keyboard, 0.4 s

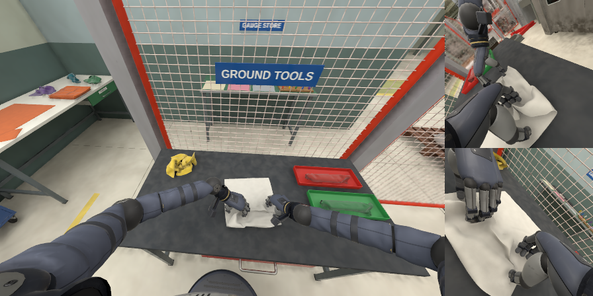R 246 741 303, -1 100 1, -31 -1 95, 37, tips 15 21 124, 21 73 125, 4 73 125, -13 72 122, -27 74 109. L 68 742 290, 4 100 -1, -98 4 20, 56, tips 15 -11 124, 21 -83 125, 4 -83 125, -13 -83 121, -28 -85 109. Base. Head 5 45. Camera 1608, 0 71 71, 100 0 0

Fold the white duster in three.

R> d1 f1 w5 e5 x1 L> a6 w3 e3 x1
